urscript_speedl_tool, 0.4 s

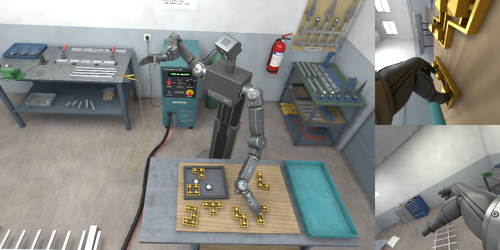R -216 774 1254, -38 24 -89, -92 -13 36, 81, tips 13 -10 103, 18 89 104, 3 90 105, -11 90 102, -24 88 86. L 492 1407 657, 74 67 0, 0 0 100, 36, tips 12 -5 104, 12 -72 105, 5 -37 62, -8 -34 55, -18 -33 50. Base. Camera 1446, 3 71 70, 100 -4 0

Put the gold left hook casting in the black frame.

speedl(in_tool([0.000, 0.000, 0.000, 0.00, 0.00, 0.00]), a=5) # right
rq_move(0) # right
set_thumb([0.000, 0.000, 0.000]) # right
set_index([0.000, 0.000, 0.000]) # right
set_middle([0.000, 0.000, 0.000]) # right
set_ring([0.000, 0.000, 0.000]) # right
set_little([0.000, 0.000, 0.000]) # right
speedl(in_tool([-0.020, 0.000, -0.018, 0.00, -0.12, 0.00]), a=5) # left
rq_move(192) # left
set_thumb([0.000, -0.032, -0.007]) # left
set_index([0.003, 0.031, -0.009]) # left
set_middle([0.000, 0.000, -0.007]) # left
set_ring([0.000, 0.000, -0.004]) # left
set_little([0.001, 0.000, -0.004]) # left
set_base([0.000, 0.000, 0.000])
